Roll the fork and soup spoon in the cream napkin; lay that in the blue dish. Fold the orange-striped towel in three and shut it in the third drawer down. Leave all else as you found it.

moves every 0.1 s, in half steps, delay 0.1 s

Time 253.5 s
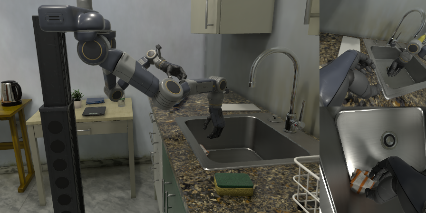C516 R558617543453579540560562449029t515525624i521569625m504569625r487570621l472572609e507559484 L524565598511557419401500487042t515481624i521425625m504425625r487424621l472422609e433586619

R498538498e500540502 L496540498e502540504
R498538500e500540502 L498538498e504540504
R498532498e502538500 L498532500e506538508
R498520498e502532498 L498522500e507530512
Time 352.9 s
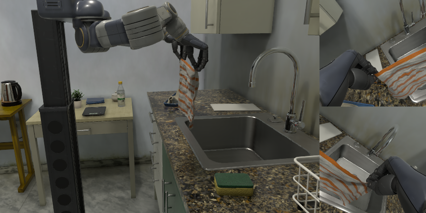C516 R538535508507600506599492513000t515544624i522551626m505548624r488547621l472549610e491497425 L529535581516598488402514487000t514455622i522448626m502451627r487454622l473451609e466512653

hold
hold
hold
hold
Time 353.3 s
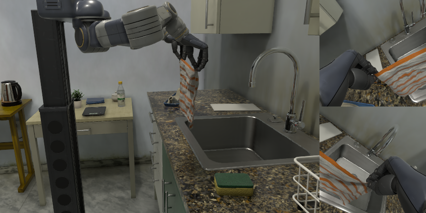C516 R538535508507600506599492513000t515544624i522551626m505548624r488547621l472549610e491497425 L529535581516598489402514487000t514455622i522448626m502451627r487454622l473451609e465513653

hold
hold
hold
hold
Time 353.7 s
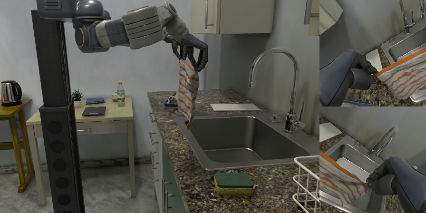C516 R538535508507600506599492513000t515544624i522551626m505548624r488547621l472549610e491497425 L529535581516598488402514487000t514455622i522448626m502451627r487454622l473451609e465513653

hold
hold
hold
hold
